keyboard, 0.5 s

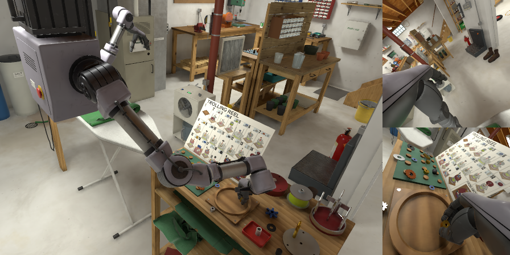R 272 785 757, 0 100 0, -5 0 100, 14, tips 15 34 124, 22 62 125, 5 64 125, -11 40 60, -27 37 55. L -287 390 1565, 0 100 0, -73 0 -68, 96, tips 15 12 123, 26 -105 124, 5 -106 125, -16 -106 122, -40 -102 103. Base. Camera 805, 4 51 86, 100 -7 0

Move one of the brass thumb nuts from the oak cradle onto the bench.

R> d13 r37 s15 e4 x13 thumb 0 -1 1 ring 0 2 -3 little 0 2 -3
